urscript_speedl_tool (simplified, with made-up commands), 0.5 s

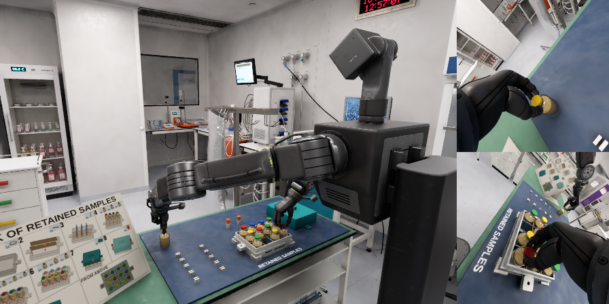R 227 521 969, 0 100 0, -95 0 -30, 18, tips 12 24 105, 20 54 105, 5 54 106, -8 35 52, -18 34 47. L -255 532 951, 0 100 -1, 30 -1 -95, 19, tips 12 -23 104, 20 -55 105, 5 -55 105, -8 -34 55, -18 -32 50. Base. Camera 1515, 0 22 98, 100 -1 0

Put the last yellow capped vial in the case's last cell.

right: speedl(in_tool([0.000, -0.002, -0.015, 0.00, 0.00, 0.00]), a=5)
right: rq_move(193)
right: set_thumb([0.000, -0.012, 0.002])
right: set_index([0.000, 0.008, 0.000])
right: set_middle([0.000, 0.008, 0.002])
right: set_ring([0.000, 0.000, 0.000])
right: set_little([0.000, 0.000, 0.000])
left: speedl(in_tool([0.002, 0.001, -0.026, 0.00, 0.00, 0.05]), a=5)
left: rq_move(244)
left: set_thumb([0.002, -0.003, -0.001])
left: set_index([0.001, -0.001, -0.001])
left: set_middle([0.000, -0.001, -0.001])
left: set_ring([0.000, 0.000, -0.004])
left: set_little([0.000, 0.000, -0.004])
set_base([0.000, 0.000, 0.000])
